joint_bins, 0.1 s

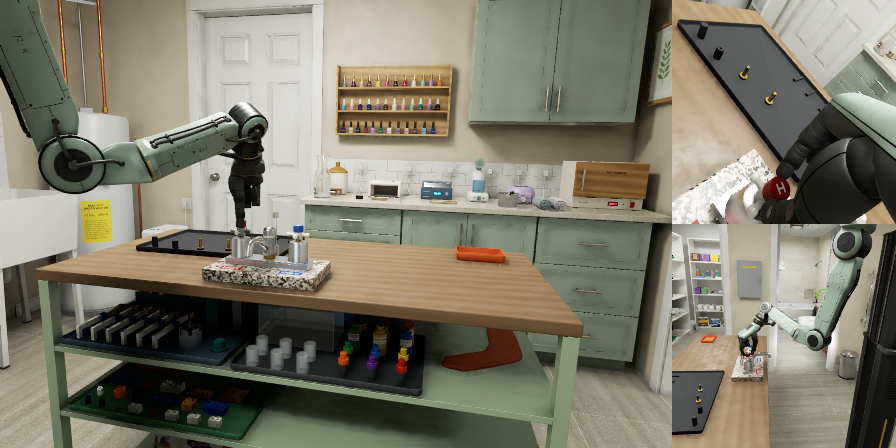R joints 37 9 103 34 -95 -60, 520 -176 966, 0 0 -100, 85 53 0, 14, tips 20 34 149, 21 79 151, 9 54 76, -13 51 67. Torso joints 786. Base. Camera -400 -786 1143, 92 35 -17, 36 -93 2

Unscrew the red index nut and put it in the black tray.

124 119 138 115 142 157 41 128 128 128 129 127 128 127 129 129 128 128 128 128 128 128 128
